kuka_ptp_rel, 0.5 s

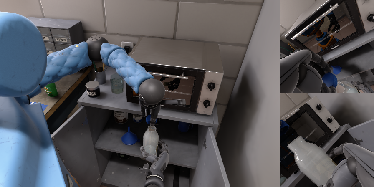R joints 15 13 -45 95 -145 14 -114, 460 90 911, 5 98 -19, 100 -6 -1, 55, tips 17 11 123, 27 81 124, 6 83 124, -16 83 121. L joints 101 16 -95 105 76 -116 145, 465 95 1066, -2 -1 -100, -49 -87 2, 31, tips 17 -23 123, 26 -70 124, 6 -72 125, -14 -66 121. Torso joints 406. Camera 154 -334 1574, 41 69 -60, 86 -52 0

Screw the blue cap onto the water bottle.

R: PTP_REL {A1 0.14, A2 0.18, A3 -0.36, A4 -0.55, A5 0.30, A6 -0.63, A7 -0.05}
R: GRIP(39.5)
L: PTP_REL {A1 0.88, A2 -2.47, A3 -1.97, A4 -2.32, A5 1.47, A6 0.32, A7 1.43}
L: GRIP(16.2)
L: SET_thumb({thumb_x -0.7, thumb_y 8.8, thumb_z 3.1})
L: SET_index({index_x 0.0, index_y -4.8, index_z 1.1})
L: SET_middle({middle_x 0.0, middle_y -2.7, middle_z 0.1})
SET_torso({t1 2.6})
